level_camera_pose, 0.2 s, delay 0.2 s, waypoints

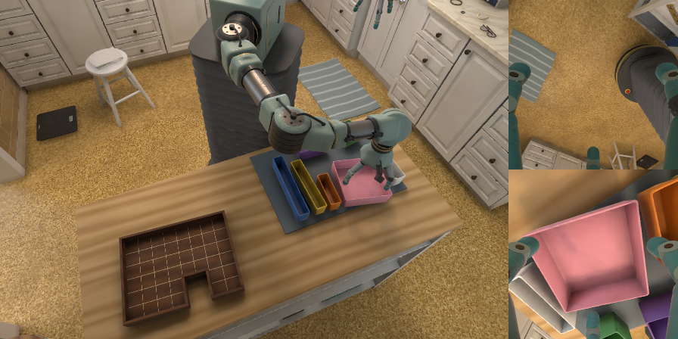R 356 838 540, 0 100 0, -78 0 63, 129, tips 0 -73 146, 63 36 147, -63 36 147. L 503 721 1272, 0 100 0, -10 0 -100, 142, tips 0 82 147, 71 -41 147, -71 -41 147. Base. Camera 945, -1 83 56, 100 1 0
R589710385500600500422500563129t500500500i500500500m500500500 L626680568500600500490500400142t500500500i500500500m500500500 B500500500

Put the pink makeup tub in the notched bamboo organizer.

R589710385500600500422500562130t500500501 B500500519
